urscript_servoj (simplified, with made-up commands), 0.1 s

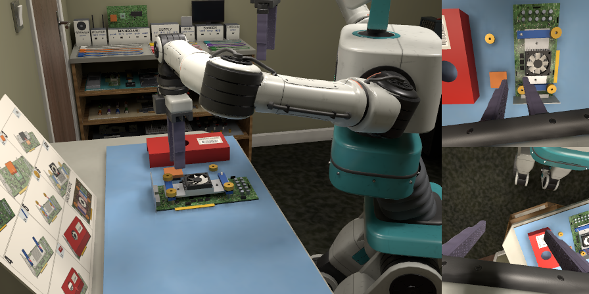R joints 145 38 -106 106 -44 98 -115, 339 -155 1126, 0 0 -100, 0 100 0, 128. L joints 107 38 -100 95 -77 89 -90, 480 180 933, 0 -1 -100, -57 82 0, 32. Torso joints 298. Base. Camera 137 1061 1393, 24 -88 -41, -97 -26 0
right: servoj([2.5366, 0.6625, -1.8562, 1.8485, -0.7674, 1.7056, -2.0113])
right: rq_move(0)
left: servoj([1.8597, 0.6692, -1.7475, 1.6632, -1.3399, 1.5526, -1.5684])
left: rq_move(191)
set_torso([0.298])
set_base([0.000, 0.000, 0.0000])

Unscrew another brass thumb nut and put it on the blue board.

left: servoj([1.8313, 0.6935, -1.7229, 1.6289, -1.3712, 1.5744, -1.9688])
set_base([0.000, 0.000, 0.0003])
